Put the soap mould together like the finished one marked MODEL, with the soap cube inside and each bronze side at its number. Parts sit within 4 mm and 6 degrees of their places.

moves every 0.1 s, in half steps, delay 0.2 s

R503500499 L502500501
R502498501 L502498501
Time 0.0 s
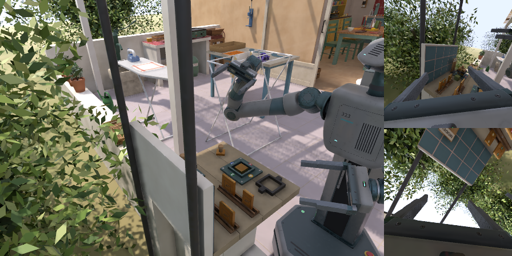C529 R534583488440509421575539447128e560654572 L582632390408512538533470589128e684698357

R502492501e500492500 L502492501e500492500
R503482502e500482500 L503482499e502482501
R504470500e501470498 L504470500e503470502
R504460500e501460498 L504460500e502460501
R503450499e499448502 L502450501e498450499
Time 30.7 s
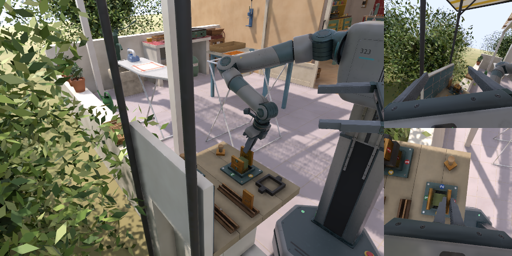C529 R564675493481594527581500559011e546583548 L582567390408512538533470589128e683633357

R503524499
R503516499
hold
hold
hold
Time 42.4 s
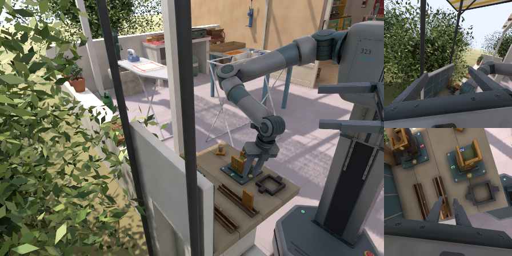C529 R555670441480596518596515525033e541583509 L582567390408512538533470589128e683633357

R492498448519458490500
R496500470512476495500
hold
R502500497500496500500
R502500501
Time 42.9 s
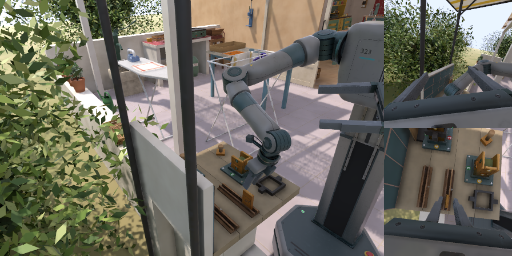C529 R553670427480594528581500558033e544580487 L582567390408512538533470589128e683633357

hold
R501504503
R499520502
R498540503
R498552503
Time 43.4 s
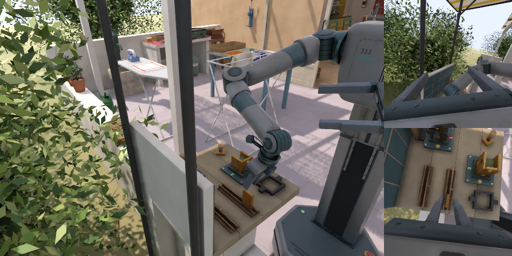C529 R553670427480594527581500559033e544580486 L582567390408512538533470589128e684633357

R501554503
R503548502
R502538501
R502524501
hold
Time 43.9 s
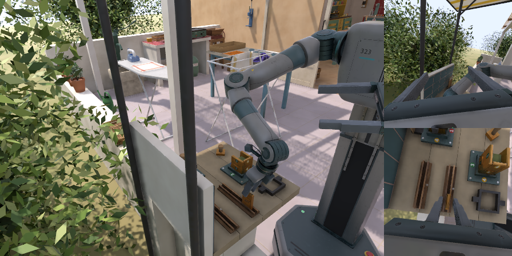C529 R552681427480594527581500559033e546586485 L582567390408512538533470589128e684633357

hold
hold
R502500501500500500466
hold
hold
hold
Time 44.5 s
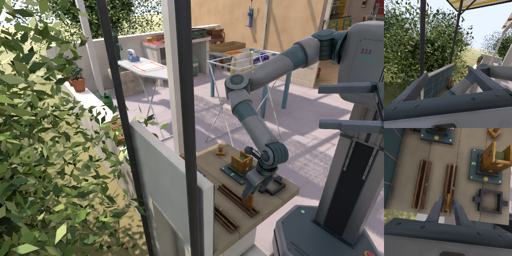C529 R552682427480594527581500559022e547587485 L582567390408512538533470589128e684633357

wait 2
R502474501
R502446505500498500500
R500418521500486500500
R500408546500470500500
R497418576500450500500
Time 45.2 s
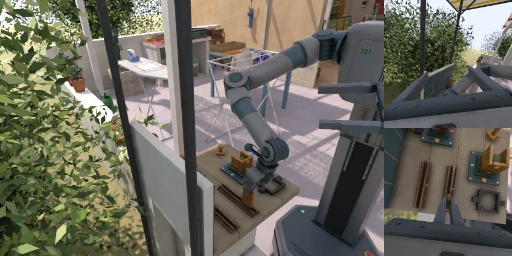C529 R552677428480594527580500560011e546585486 L582567390408512538533470589128e684633357

R497434601502436501500e464434606
R498448615503426499500
R499454618503424499500
R500458619503422499500
R501462617503422499500
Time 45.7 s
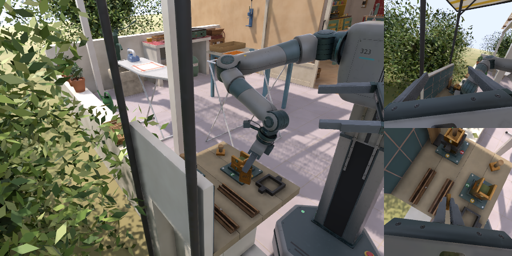C529 R551661449469594514543501590011e538569511 L582567390408512538533470589128e684633357

R502468620502420501500
R504474621500420500500
R506480622500420500500e554462699
R507488618503420499500e572466700
R508496605502428501500e584478679
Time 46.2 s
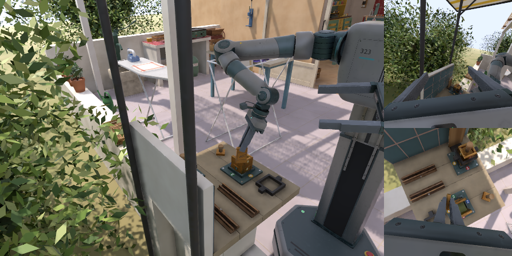C529 R552654475467594494484501599011e543560551 L582567390408512538534470589128e684633357

R508502589502438501500e590498655
R505504565502456501500
R504502546502470501500
R503500524501484503500
R503500511
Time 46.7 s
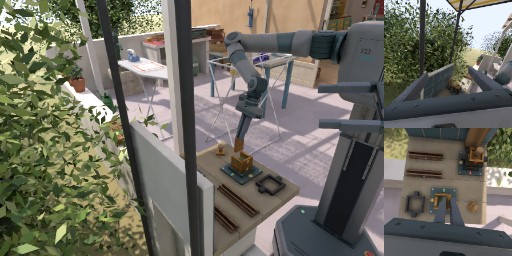C529 R553655493472594481444500583011e560558582 L582566390408512538533470589128e684633357

hold
R502498501500498500500
hold
hold
hold
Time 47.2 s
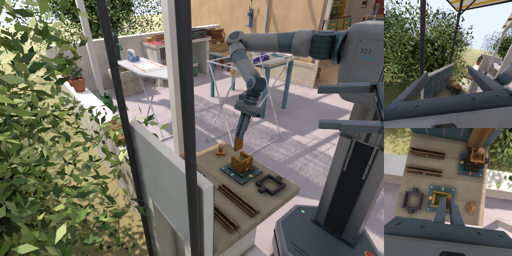C529 R553655494473594480441500581011e562558584 L582567390408512538533470589128e684633357

R502516501
R500532500
R502544501
R500544500
R502552501e491526483
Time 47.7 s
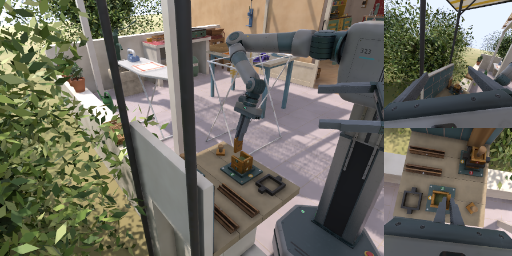C529 R553658494473594480441500581011e561559584 L582567390408512538533470589128e684633357

R504562500e487528479
R504568500
R504566500
R505554498
R504542500
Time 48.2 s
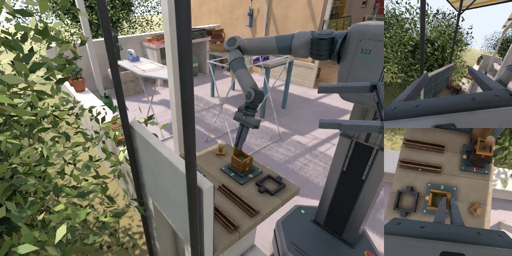C529 R552671494473594480441500581011e558564579 L582567390408512538533470589128e683633357

R504534500
R502530501
R504520500
hold
hold
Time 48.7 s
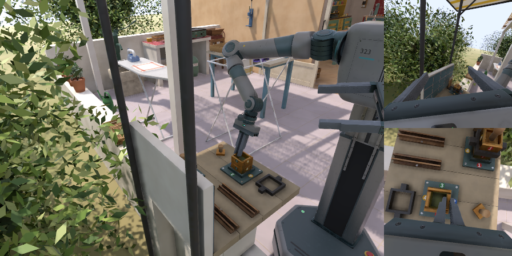C529 R553681494473594480441500581011e556569575 L582567390408512538533470589128e683633357

hold
R502502501500500500522
hold
hold
hold
hold
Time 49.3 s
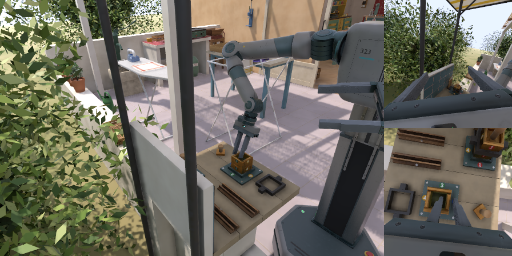C529 R553681494473594480441500581033e556569574 L582567390408512538533470589128e683633357

hold
R503476499
R506452497
R520438481
R542446462501500498500
R563470439503500495500
R577496424506500494500
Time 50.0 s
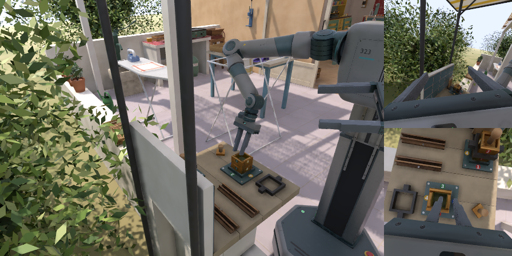C529 R554675493473594480441500581033e557567576 L582567390408512538533470589128e683633357

R584518419506500494500
R587526418505500496500
R589532419503500495500
R588536420503500495500
R580540426503500495500e487566371
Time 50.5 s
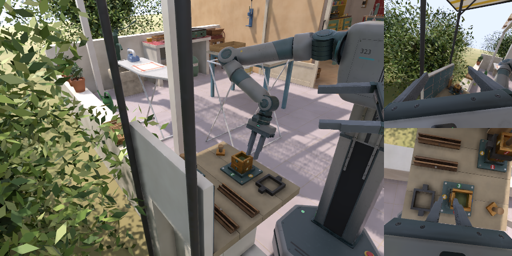C529 R569674477476596483441500581033e547576556 L582567390408512538533470589128e683633357

R571540434503500495500
R553532449
R537524466502500497500
R520514484
hold
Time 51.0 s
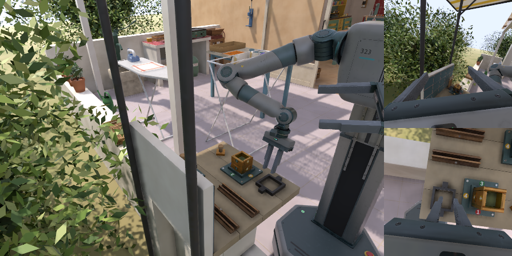C529 R586682461480597486441500581033e544591528 L582567390408512538533470589128e683633357

hold
hold
R500518500500500500540
R500536500500500500540
R500550500500500500540
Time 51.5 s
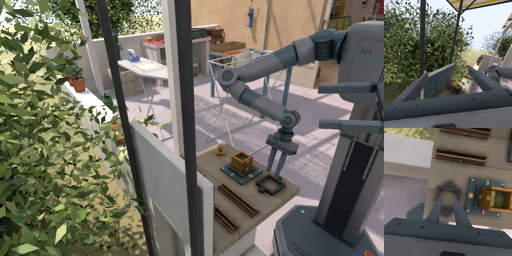C529 R587683459481597486441500581033e545592527 L582567390408512538533470589128e683633357

R501554503500500500540
R502556501500500500540
R502558501500500500510
R502552501
R501542503
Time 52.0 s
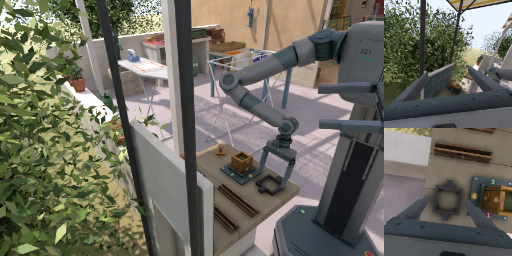C529 R587693459481597487442500581115e547597526 L582567390408512538533470589128e684633357

R501526503
hold
hold
hold
R502502501499500502460
